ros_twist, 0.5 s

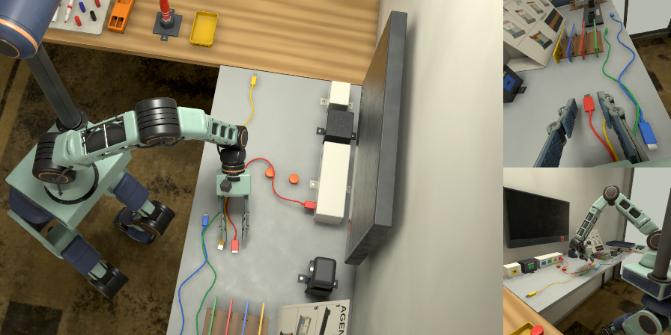R 472 147 49, 46 -64 -62, -81 -58 0, 42. Base. Camera 735 -241 1721, -18 32 -93, 83 56 3

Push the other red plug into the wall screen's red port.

twist: {linear: {x: 0.010, y: -0.012, z: -0.052}, angular: {x: 0.00, y: 0.00, z: 0.00}}
gripper: {position: 0.026}
cmd_vel: {linear: {x: 0.000, y: 0.000}, angular: {z: 0.000}}
